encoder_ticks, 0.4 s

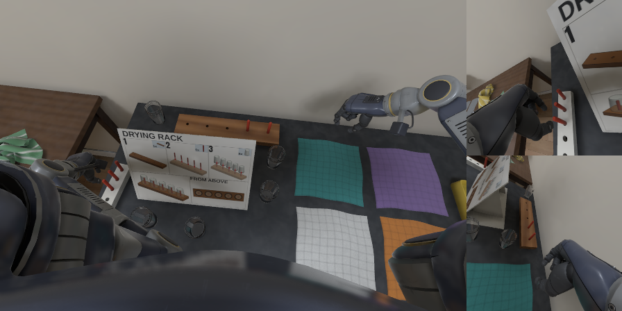R joints 72 69 -91 83 97 -60 -52, 494 -301 252, 0 -1 -100, 57 82 0, 14, tips 15 26 124, 15 68 126, 6 44 74, -10 40 66, -21 39 59. L joints 105 -3 -42 104 15 -74 -40, 292 478 145, -12 3 -99, -90 -42 9, 13, tips 15 -27 124, 15 -66 125, 6 -44 74, -10 -40 66, -22 -39 60. Torso joints 761. Base. Head 6 64. Camera 94 5 800, 43 4 -90, 10 -99 0
2862,2833,1008,2989,3154,1361,1458,14,15,26,124,15,68,126,6,44,74,-10,40,66,-21,39,59,3244,2017,1565,3227,2215,1206,1591,13,15,-27,124,15,-66,125,6,-44,74,-10,-40,66,-22,-39,60,761,0,0,2048,2114,2778

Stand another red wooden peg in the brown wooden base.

2861,2833,1008,2989,3154,1361,1458,14,15,26,125,15,67,126,6,44,74,-10,40,66,-22,39,59,3243,2014,1568,3219,2215,1217,1585,13,15,-26,125,15,-66,125,6,-44,73,-10,-40,66,-22,-39,60,761,0,0,2048,2114,2777
